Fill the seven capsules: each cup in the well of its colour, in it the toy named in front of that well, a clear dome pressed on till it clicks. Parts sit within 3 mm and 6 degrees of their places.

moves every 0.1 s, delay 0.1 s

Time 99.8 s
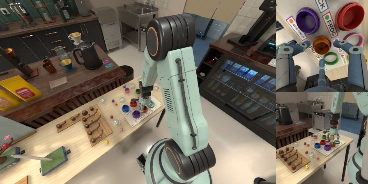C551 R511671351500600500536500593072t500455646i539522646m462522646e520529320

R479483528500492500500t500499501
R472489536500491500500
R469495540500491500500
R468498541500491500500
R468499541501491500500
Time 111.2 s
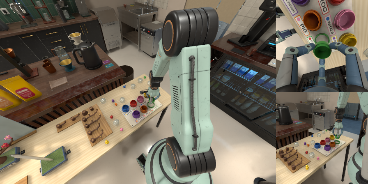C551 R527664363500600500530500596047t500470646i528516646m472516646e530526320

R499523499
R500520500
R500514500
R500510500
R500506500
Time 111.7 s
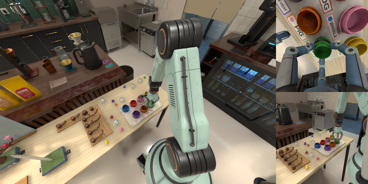C551 R527675362501600499530500596047t500470646i528516646m472516646e529533327

R500503500
R500501500
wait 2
R500499500t500505499i493497498m506496498
Rt500501500i499500500m501500500
R500498500t500498500i502501500m498501500
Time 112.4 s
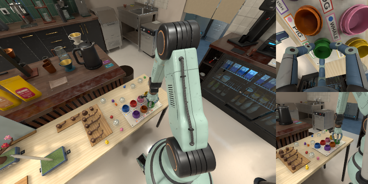C551 R527676362500600500530500596047t500470646i528516646m472516646e529534328

R500496500t500496500i504502500m497502500
R500491500t500493500i505503500m495503500
R498485500t500493500
R489482501t500496500m498501500
R477483503500502500500
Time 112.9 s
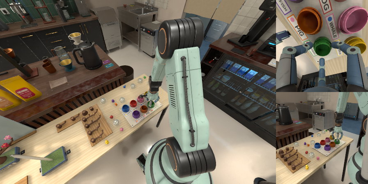C551 R527672362500600500529500596060t500462646i533519647m467519646e529531325

R464488505500503500500
R455493506500503500500
R451496506500502501500
R450498506500503501500
R450500506500503500500
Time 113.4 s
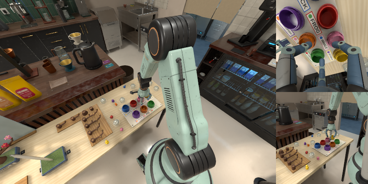C551 R507666365500600500533500594062t500461646i534520647m466520646e520530321

R449500506500503500500
R449500506500503501500
R449500507501503501500
R449501507500503501500
R449501506500503501500
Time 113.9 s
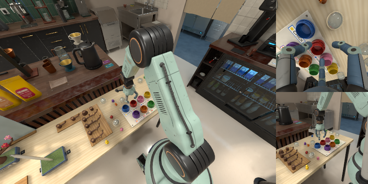C551 R480666368501600500539500592062t500461646i534520647m466520646e507536322

R450501506500503501500
R451501506
R453503506500502500500
R458504505501503500500
R467507504
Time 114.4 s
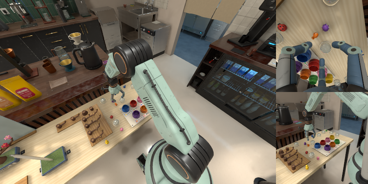C551 R453667372501600499543500590062t500461646i534520647m466520646e494546323

R477509503500501501500
R487506502500501501500
hold
hold
hold
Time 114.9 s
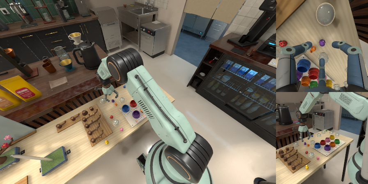C551 R442670373501600500546500589062t500461646i534520647m466520646e488553324

R501507500t500505500i496498500m504498500
R501514500
R500519500t500505500i496498500m504498500
R500519501t500505500i496498500m504498500
R500517500t500505500i496498500m504498500
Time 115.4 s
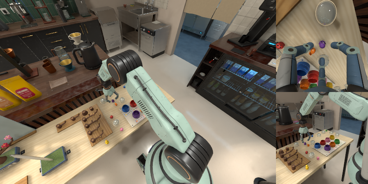C551 R442675373500600500546500589054t500466646i531518647m470518646e487556325

R500512500t500505500i496498500m504498500
R500509500t500505500i496497500m504497500
R500505500t500504500i496497500m504497500
R500503500t500504500i496497500m504498500
Rt500504500i496498500m504498500
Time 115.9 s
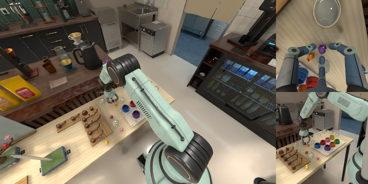C551 R442681373500600500546500589040t500473646i525514647m475514646e486560326

Rt500504500i496498500m504498500
Rt500504500i496498500m504498500
Rt500504500i496498500m504498500
Rt500504500i496498500m504498500
Rt500504500i496498500m504497500
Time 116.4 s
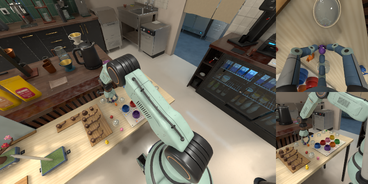C551 R442681373500600500546500589027t500480646i520511647m481511646e486560327

Rt500504500i496498500m504497500
Rt500504500i496497500m504497500
Rt500502500i499500500m501500500
Rt500502499i497498498m503498498
hold
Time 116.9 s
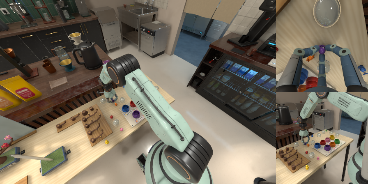C551 R442681373500600500546500589019t500484647i516509647m484509647e486560326

Rt500501499
hold
hold
R500493500500498500500
R501485500500495500500
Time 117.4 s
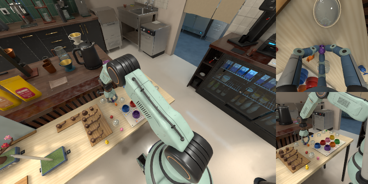C551 R442681373500600500545500589019t500483647i516509646m485508646e486560326

R504477501500484500500
R509472502500473500500
R516470503500467500500
R524473504499464499500
R531480506499464499500
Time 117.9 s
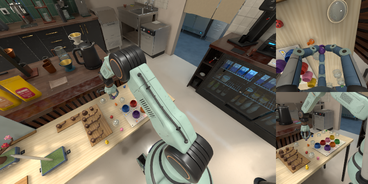C551 R447668374500600500504500600019t500483647i516509646m485508646e490551324

R535486507500463500500
R536491507500463500500
R537495507500463499500
R538498508500462499500
R538499508499462499500
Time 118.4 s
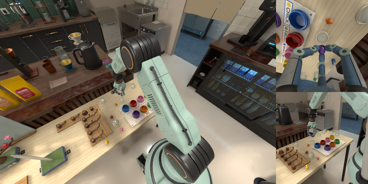C551 R466662378500600500440499580019t500483647i516509646m485508646e501541324

R538500507499463499500
R538499507500463499500
R539500507500462499500
R538500507500463500500
R537500508500463500500
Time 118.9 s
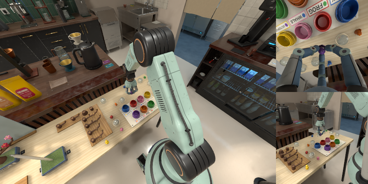C551 R487662382500600500402500522019t500483647i516509646m485508646e511537326

R538500507500463499500t500503499i498499500m502500500
R538501507500463499500
R538501507500463499500
R537502508500463499500t500502499i498498499m503498499
R536503507500464499500
